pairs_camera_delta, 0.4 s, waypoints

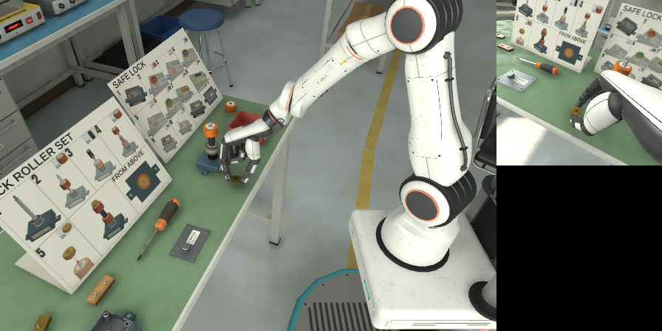R -36 34 1128, -12 92 38, -95 -22 23, 11, tips 22 44 176, 22 88 178, 10 64 89, -15 61 79, -31 59 72. Camera 1654, 0 -73 -69

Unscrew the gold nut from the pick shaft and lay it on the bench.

position x=+0 y=+5 z=+6 rotation rx=+0.2 ry=-0.1 rz=-0.1 grip=-11 thumb thumb_x=+1 thumb_y=+11 thumb_z=-3 index index_x=+1 index_y=-11 index_z=-3 middle middle_x=+0 middle_y=+0 middle_z=+0 ring ring_x=+0 ring_y=+0 ring_z=+0 little little_x=+1 little_y=+0 little_z=+0
